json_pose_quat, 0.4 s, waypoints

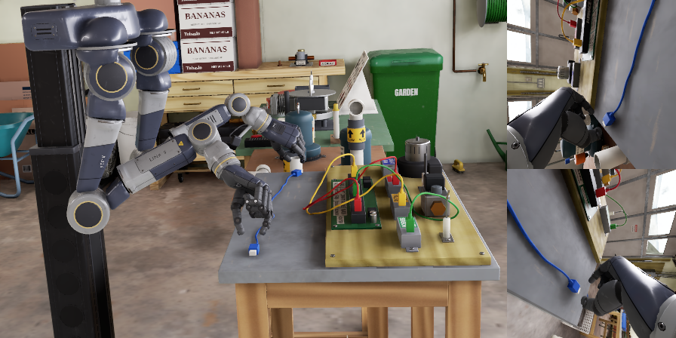R 375 -275 53, -3 -60 -80, 100 -5 0, 17, tips 15 24 125, 15 70 126, 6 43 74, -10 40 66, -22 39 60. L 440 348 52, 29 53 -80, -88 47 0, 17, tips 15 -24 124, 15 -70 125, 7 -43 74, -10 -40 66, -22 -39 59. Base. Camera 548 -1758 556, -11 96 -24, 99 10 -5
{"right": {"position": [0.375, -0.275, 0.053], "rotation": [0.219, 0.687, 0.652, -0.233], "gripper": 0.017, "thumb": [0.015, 0.024, 0.125], "index": [0.015, 0.070, 0.126], "middle": [0.006, 0.043, 0.074], "ring": [-0.010, 0.040, 0.066], "little": [-0.022, 0.039, 0.060]}, "left": {"position": [0.440, 0.348, 0.052], "rotation": [0.274, -0.486, 0.814, 0.162], "gripper": 0.017, "thumb": [0.015, -0.024, 0.124], "index": [0.015, -0.070, 0.125], "middle": [0.007, -0.043, 0.074], "ring": [-0.010, -0.040, 0.066], "little": [-0.022, -0.039, 0.059]}, "base": [0.000, 0.000, 0.000]}

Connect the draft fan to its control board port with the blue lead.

{"right": {"position": [0.377, -0.275, 0.010], "rotation": [0.307, 0.647, 0.618, -0.324], "index": [0.015, 0.069, 0.126], "ring": [-0.010, 0.040, 0.065], "little": [-0.021, 0.039, 0.060]}, "left": {"position": [0.440, 0.346, 0.010], "rotation": [0.382, -0.463, 0.766, 0.232], "index": [0.015, -0.069, 0.126]}}
